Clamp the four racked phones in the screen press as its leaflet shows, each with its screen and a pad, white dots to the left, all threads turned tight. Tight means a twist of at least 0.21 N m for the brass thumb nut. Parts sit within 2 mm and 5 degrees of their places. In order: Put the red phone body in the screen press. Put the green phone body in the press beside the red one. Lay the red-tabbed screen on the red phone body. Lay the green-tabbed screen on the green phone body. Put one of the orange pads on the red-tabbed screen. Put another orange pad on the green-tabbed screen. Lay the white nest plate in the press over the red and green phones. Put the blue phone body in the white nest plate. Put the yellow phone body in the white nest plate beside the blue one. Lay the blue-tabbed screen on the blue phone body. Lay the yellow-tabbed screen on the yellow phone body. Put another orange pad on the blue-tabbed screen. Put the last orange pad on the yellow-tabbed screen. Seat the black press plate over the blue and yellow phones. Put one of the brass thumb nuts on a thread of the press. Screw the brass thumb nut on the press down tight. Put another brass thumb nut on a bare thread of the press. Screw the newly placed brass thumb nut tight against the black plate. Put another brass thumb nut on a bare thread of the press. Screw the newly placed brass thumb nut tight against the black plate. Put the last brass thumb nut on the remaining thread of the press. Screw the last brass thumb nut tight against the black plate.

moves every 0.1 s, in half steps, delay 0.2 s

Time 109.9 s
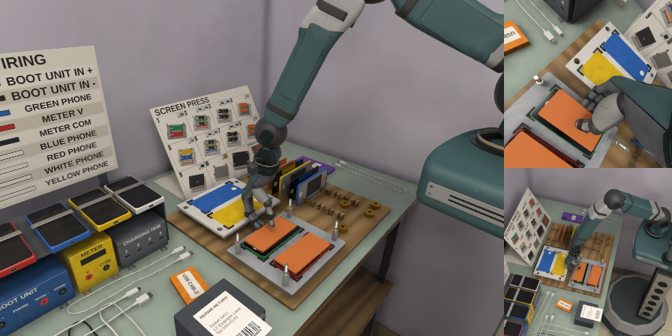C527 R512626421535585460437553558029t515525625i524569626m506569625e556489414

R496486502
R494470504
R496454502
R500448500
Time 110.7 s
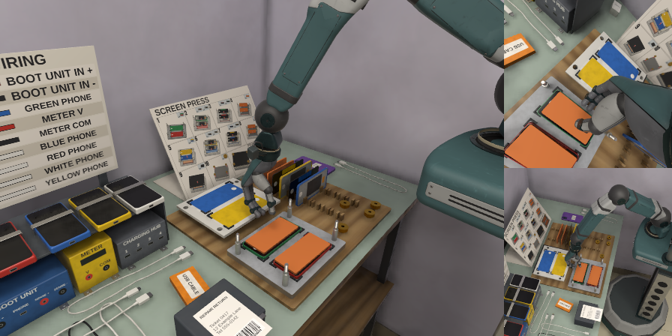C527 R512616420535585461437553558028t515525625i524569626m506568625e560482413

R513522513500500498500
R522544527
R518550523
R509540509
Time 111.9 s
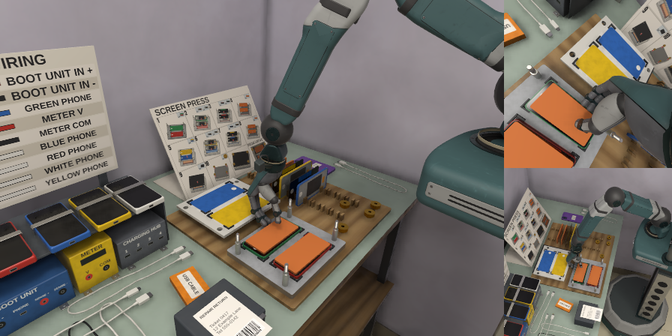C527 R516624423536585460438553558028t515525625i524569626m506568625e558487416

R500464500
hold
hold
hold
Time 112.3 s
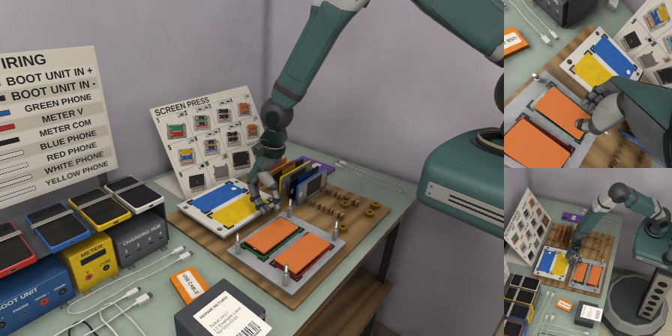C527 R516615424536585461438553558028t515525625i524569626m506568625e562481415

B504500500
B515500500
R498500502 B527500500
B531500500
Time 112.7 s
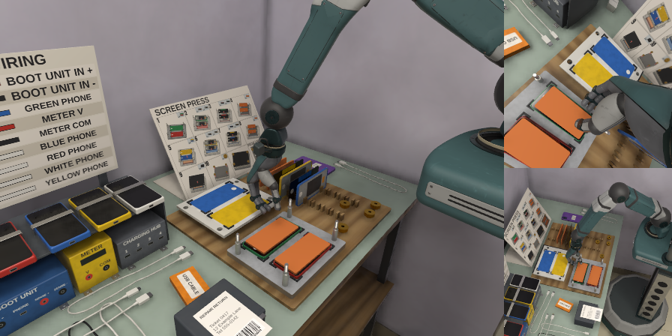C527 R516615424536585461438553558028t515525625i524569626m506568625e561481415

B522500500
hold
hold
hold
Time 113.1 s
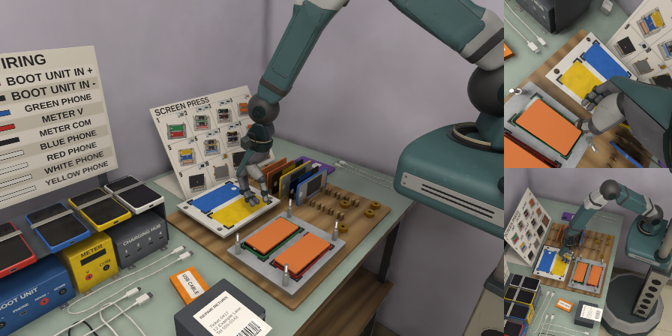C527 R508616433536584460438554557028t515525625i524569626m506568625e555481423

hold
hold
hold
hold
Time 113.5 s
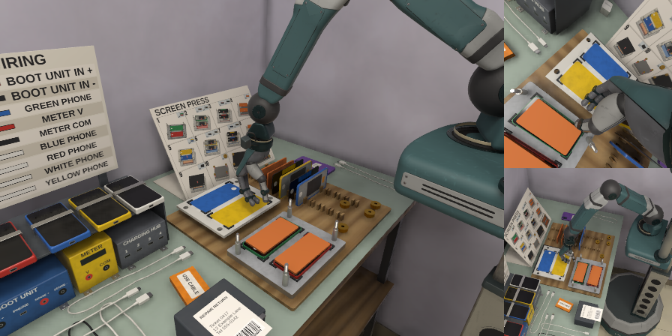C527 R509615433536585460438553558028t515525625i524569626m506568625e555481423

hold
R513516485507504522500t500494500i500505500m500506500
R528530470513508543500t500489500i500510500m500511500
R534538468513510547500m500510500
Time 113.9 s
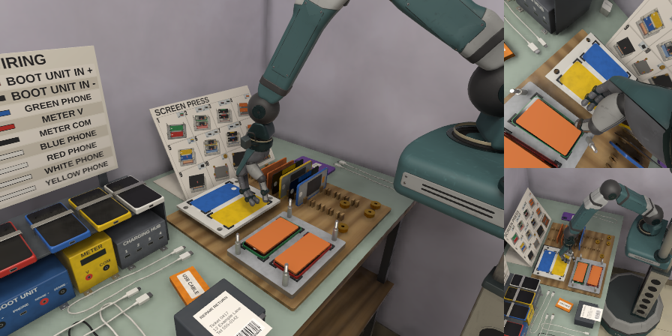C527 R509615432536585460438553558028t515525625i524569626m506568625e555481423

R528542474509508539500
R513536487506504524500
R500522498
R491508509
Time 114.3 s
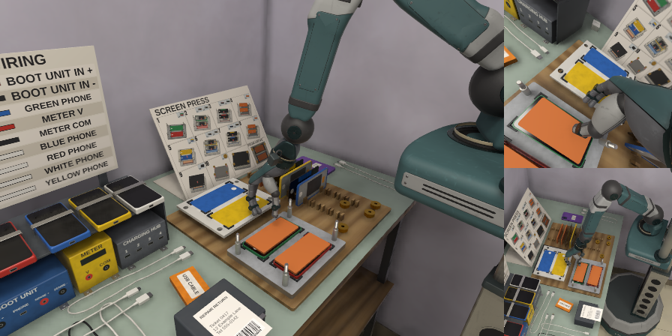C527 R513623427508594466429529565048t515515625i524578626m506579625e554481422

R485504513
R479504517500500498500m500504501
R479502517i500501500m500506502
R487502511500500498500m500507502
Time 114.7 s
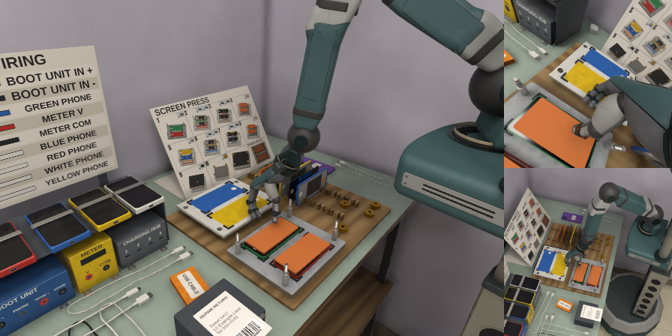C527 R512626428504595468429525565047t515514625i524578626m506575624e552484423

Ri500501500m500507502
R500494498
R502484496m500508501
R502474496m500507501
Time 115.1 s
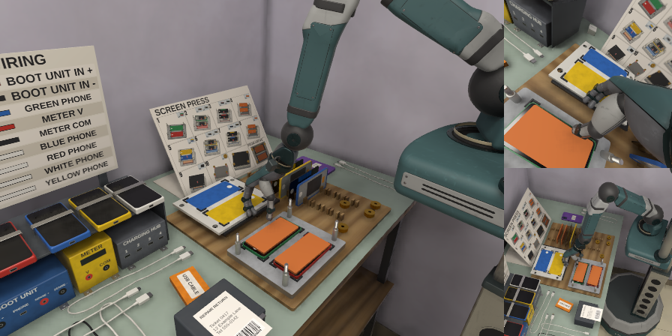C527 R509625431504595468429525565048t515514625i524579626m507576625e552484424

R502468498m500502500
R500476498m500497499
Rm500496499
hold
